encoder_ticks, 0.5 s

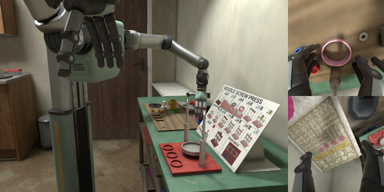R joints 4 139 -11 102 -73 46 13, 376 -545 441, 0 0 -100, 0 100 0, 126, tips 0 -75 145, 23 74 147, 0 74 147, -23 74 147. L joints 93 62 -122 82 -61 5 23, 503 494 52, -1 0 -100, -5 100 0, 104, tips 0 61 145, 23 -60 147, 0 -60 147, -23 -60 147. Torso joints 750. Base. Camera 599 -892 469, -32 92 -22, 94 33 -1
2098,3624,1926,3212,1220,2572,2194,126,0,-75,145,23,74,147,0,74,147,-23,74,147,3101,2757,660,2978,1354,2108,2315,104,0,61,145,23,-60,147,0,-60,147,-23,-60,147,750,0,0,2048

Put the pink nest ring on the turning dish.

2098,3624,1926,3212,1220,2572,2194,126,0,-75,145,23,74,147,0,74,147,-23,74,147,3077,2748,661,2966,1377,2105,2316,83,0,50,145,23,-51,147,0,-51,147,-23,-51,147,751,0,0,2048
